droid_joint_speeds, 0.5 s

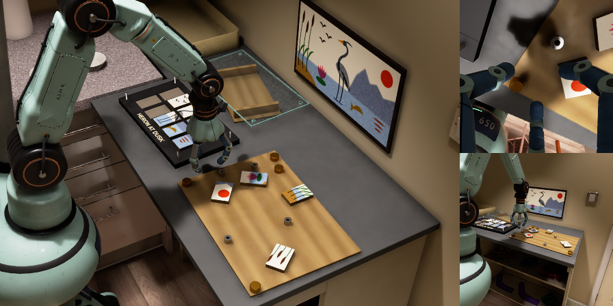R joints -2 13 121 1 40 82, 387 20 78, -1 2 -100, 18 -98 -2, 56, tips 0 -36 147, 31 19 146, -31 18 146. Torso joints 286. Base. Camera -23 -1192 1171, 28 71 -64, 93 -37 0

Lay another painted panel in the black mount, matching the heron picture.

[0.36, 0.13, -0.05, 0.07, -0.08, -0.93, 0.61, 0.000, 0.000, 0.000, 0.000, 0.000, 0.000, 0.000, 0.000, 0.000, 0.000, 0.000, 0.000, 0.000]
